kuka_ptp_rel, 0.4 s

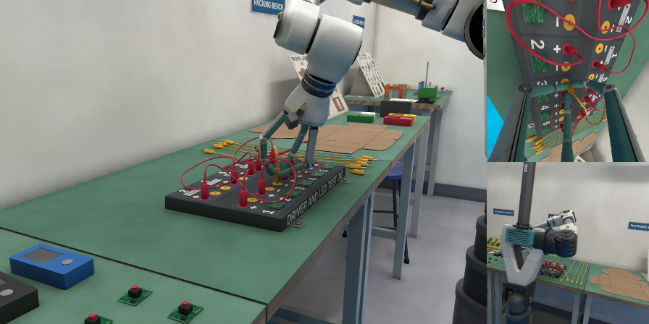R joints 118 -8 -109 103 -94 87 -42, 435 107 853, 42 -25 -87, 76 -43 49, 11, tips 0 -7 196, 13 6 198, -14 6 199. Torso joints 254. Base. Camera 108 947 1102, 42 -87 -25, -90 -44 1

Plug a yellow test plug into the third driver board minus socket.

PTP_REL {A1 -4.47, A2 10.58, A3 3.48, A4 -1.81, A5 5.90, A6 -5.07, A7 -11.96}
GRIP(10.2)
